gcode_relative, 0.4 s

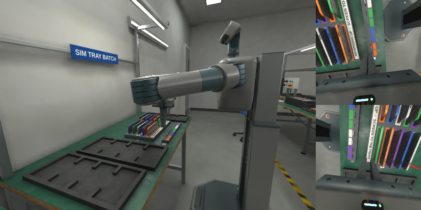R 501 -92 903, 0 0 -100, 100 1 0, 14. L 435 204 903, 0 0 -100, -100 0 0, 2. Base. Camera 152 997 1193, 37 -91 -19, -93 -37 -2

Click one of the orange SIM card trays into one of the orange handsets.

T1 G91 G1 X-53.6 Y-8.2 Z-36.0
T2 G91 G1 X61.9 Y-63.2 Z15.2 A0.0 B0.0 C0.0 S0.0
